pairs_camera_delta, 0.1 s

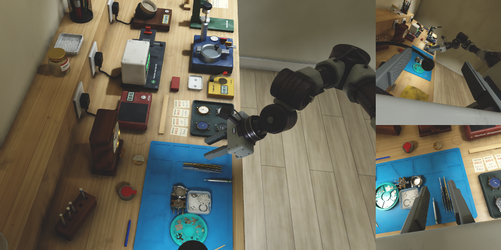R 51 67 1057, -72 37 58, 5 -82 58, 36. L -31 315 559, 11 -70 70, 96 -11 -26, 104. Camera 954, 7 -65 -76

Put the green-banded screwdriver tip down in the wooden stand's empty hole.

R: position x=+43 y=+43 z=+17 rotation rx=-3.4 ry=+7.6 rz=-6.2 | L: position x=+0 y=+0 z=+0 rotation rx=+0.0 ry=+0.0 rz=+0.0
